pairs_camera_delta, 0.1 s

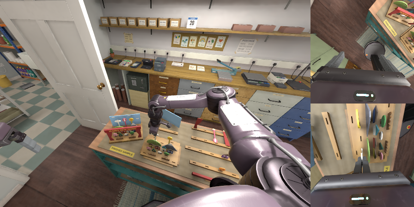R 1 213 736, -1 75 66, -30 63 -72, 3. L -450 164 331, 0 74 67, 93 -25 28, 110. Base. Head -22 42. Camera 777, 1 -75 -67

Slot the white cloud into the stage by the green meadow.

R: position x=+1 y=+7 z=+5 rotation rx=-0.2 ry=+0.1 rz=-0.1 grip=-2 | L: position x=+0 y=+0 z=+0 | base forward=+0 left=+0 turn_left=+0.0
